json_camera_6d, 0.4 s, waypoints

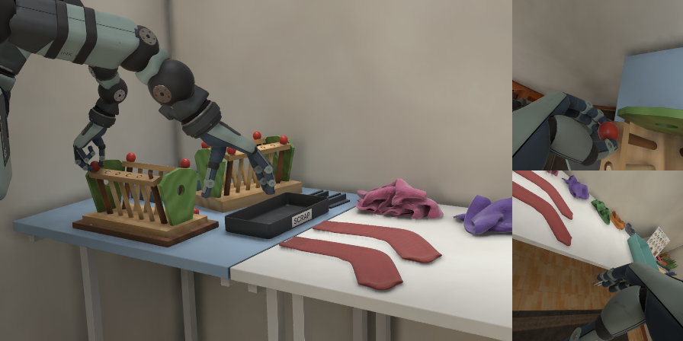R -31 30 1186, 3 98 21, 97 -8 23, 81, tips 13 -10 103, 18 89 104, 3 90 105, -11 90 102. L -404 -14 1856, 20 89 41, 95 -29 15, 16, tips 13 -24 104, 20 -54 106, 5 -50 105, -8 -36 47. Base. Camera 531, -4 -98 -21
{"right": {"position": [-0.031, 0.030, 1.186], "rotation": [-0.247, -0.194, 0.949, 0.968, -0.083, 0.235], "gripper": 0.081, "thumb": [0.013, -0.010, 0.103], "index": [0.018, 0.089, 0.104], "middle": [0.003, 0.090, 0.105], "ring": [-0.011, 0.090, 0.102]}, "left": {"position": [-0.404, -0.014, 1.856], "rotation": [-0.254, -0.356, 0.899, 0.946, -0.285, 0.154], "gripper": 0.016, "thumb": [0.013, -0.024, 0.104], "index": [0.020, -0.054, 0.106], "middle": [0.005, -0.050, 0.105], "ring": [-0.008, -0.036, 0.047]}, "base": [0.000, 0.000, 0.000]}

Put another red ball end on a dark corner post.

{"right": {"position": [-0.031, 0.030, 1.186], "rotation": [-0.247, -0.193, 0.950, 0.969, -0.083, 0.235], "gripper": 0.081, "thumb": [0.013, -0.010, 0.103], "index": [0.018, 0.089, 0.104], "middle": [0.003, 0.090, 0.105], "ring": [-0.011, 0.090, 0.102]}, "left": {"position": [-0.404, -0.014, 1.856], "rotation": [-0.254, -0.356, 0.899, 0.946, -0.285, 0.154], "gripper": 0.015, "thumb": [0.013, -0.023, 0.104], "index": [0.020, -0.054, 0.106], "middle": [0.005, -0.051, 0.105], "ring": [-0.008, -0.035, 0.047]}, "base": [0.000, 0.000, 0.000]}
